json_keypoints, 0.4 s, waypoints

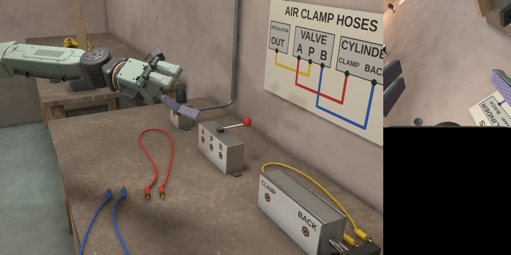R 648 -124 341, 49 -87 -9, 52 37 -77, 120. Base. Camera 371 -741 579, 38 83 -40, 91 -42 0
{"arm": {"points": [590.0, -19.6, 352.0, 611.9, -149.8, 395.2, 684.8, -98.1, 287.5]}, "base": [0.0, 0.0, 0.000]}

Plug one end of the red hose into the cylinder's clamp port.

{"arm": {"points": [616.3, 52.3, 336.4, 722.0, -9.3, 402.1, 720.4, -2.3, 262.3]}, "base": [-0.3, 0.2, 0.000]}
